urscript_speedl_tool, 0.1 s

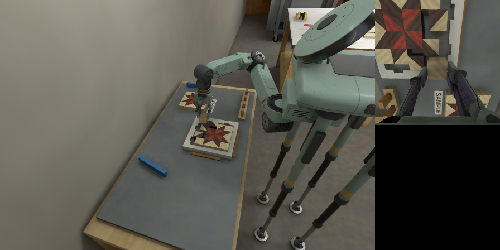R 44 686 822, 0 100 0, -95 0 31, 41. Base. Camera 1647, -4 68 73, 100 7 0

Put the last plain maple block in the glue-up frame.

speedl(in_tool([0.006, 0.000, 0.050, 0.00, 0.00, 0.00]), a=5)
rq_move(185)
set_base([0.000, 0.000, 0.00])
